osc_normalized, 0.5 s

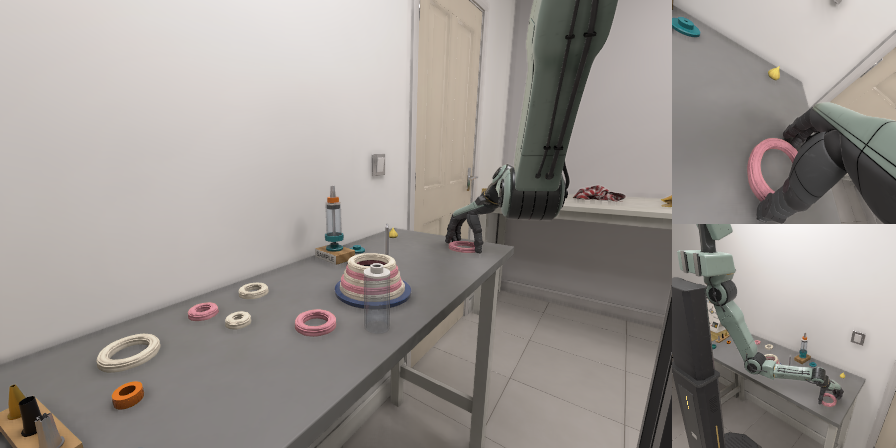R 403 -502 19, 4 -1 -100, 94 -34 4, 100, tips 19 -5 149, 27 120 151, 5 109 150, -16 111 145. Camera -10 541 329, 68 -70 -22, -72 -70 -3

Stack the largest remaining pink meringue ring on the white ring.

[0.003, 0.000, 0.037, 0.000, 0.000, 0.000, -0.45, 0.000, -0.014, -0.002, 0.000, 0.000, 0.000, 0.000, 0.000, 0.000, 0.000, -0.008, 0.000]
